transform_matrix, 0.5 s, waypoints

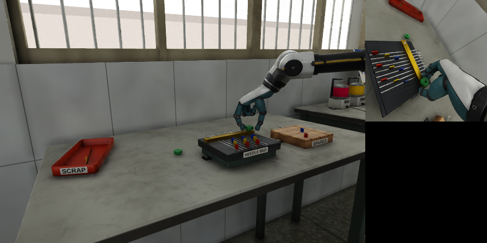R 404 -437 73, 0 -1 -100, 100 4 0, 30, tips 15 24 124, 24 69 125, 6 70 125, -10 40 65, -21 39 60. Base. Camera 238 292 267, 49 -84 -23, -87 -49 -4
matrix: -0.037 0.999 -0.004 0.404 0.999 0.037 -0.006 -0.437 -0.005 -0.004 -1.000 0.073; gripper: 0.030; thumb: 0.015 0.024 0.124; index: 0.024 0.069 0.125; middle: 0.006 0.070 0.125; ring: -0.010 0.040 0.065; little: -0.021 0.039 0.060
base: 0.000 0.000 0.000

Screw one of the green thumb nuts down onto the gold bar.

matrix: -0.731 0.683 -0.001 0.405 0.683 0.731 -0.001 -0.438 0.000 -0.001 -1.000 0.074; little: -0.021 0.039 0.059
